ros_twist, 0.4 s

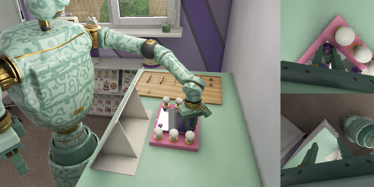R 394 -374 281, 0 1 -100, -98 18 0, 53. L 646 199 62, 1 -2 -100, -66 -75 1, 22. Base. Camera 879 -476 700, -50 68 -54, 83 55 -7

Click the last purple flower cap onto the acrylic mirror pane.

right_twist: {linear: {x: -0.001, y: 0.000, z: 0.000}, angular: {x: 0.00, y: 0.00, z: 0.00}}
right_gripper: {position: 0.053}
left_twist: {linear: {x: -0.001, y: 0.000, z: -0.024}, angular: {x: 0.00, y: 0.00, z: 0.00}}
left_gripper: {position: 0.000}
cmd_vel: {linear: {x: 0.000, y: 0.000}, angular: {z: 0.000}}
